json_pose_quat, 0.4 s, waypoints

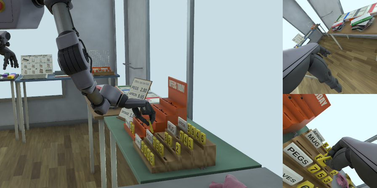R 165 -570 154, -11 -50 -86, 46 -79 40, 0, tips 15 39 124, 21 55 125, 5 54 125, -12 42 56, -28 40 51. L 592 424 346, 0 0 -100, -100 0 0, 96, tips 15 12 123, 26 -105 124, 5 -106 125, -16 -106 122, -40 -102 103. Base. Camera -1168 -868 547, 95 24 -19, 24 -97 -2
{"right": {"position": [0.165, -0.570, 0.154], "rotation": [0.240, 0.939, 0.218, -0.115], "gripper": 0.000, "thumb": [0.015, 0.039, 0.124], "index": [0.021, 0.055, 0.125], "middle": [0.005, 0.054, 0.125], "ring": [-0.012, 0.042, 0.056], "little": [-0.028, 0.040, 0.051]}, "left": {"position": [0.592, 0.424, 0.346], "rotation": [0.000, -0.707, 0.707, 0.000], "gripper": 0.096, "thumb": [0.015, 0.012, 0.123], "index": [0.026, -0.105, 0.124], "middle": [0.005, -0.106, 0.125], "ring": [-0.016, -0.106, 0.122], "little": [-0.040, -0.102, 0.103]}, "base": [0.000, 0.000, 0.000]}

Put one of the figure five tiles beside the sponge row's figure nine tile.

{"right": {"position": [0.294, -0.477, 0.110], "rotation": [0.332, 0.924, 0.181, -0.049], "thumb": [0.021, 0.079, 0.100], "index": [0.019, 0.033, 0.114], "middle": [0.005, 0.034, 0.112], "little": [-0.027, 0.039, 0.051]}, "left": {"position": [0.593, 0.425, 0.346]}}
